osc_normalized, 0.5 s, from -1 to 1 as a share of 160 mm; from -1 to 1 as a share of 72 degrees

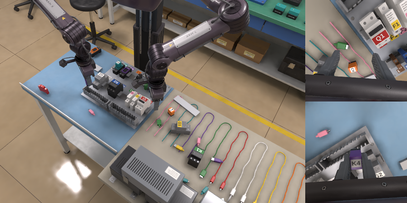R 423 -88 921, 1 0 -100, -63 -77 0, 20. L 409 246 921, 0 -1 -100, -82 -57 0, 64. Base. Camera 1050 465 1813, -57 -20 -80, -38 92 4

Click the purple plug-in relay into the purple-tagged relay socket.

[-0.689, 0.324, 0.023, -0.003, 0.001, 0.203, 1.00, 0.085, 0.497, -0.067, -0.002, -0.001, 0.536, -0.16, 0.000, 0.000, 0.000]
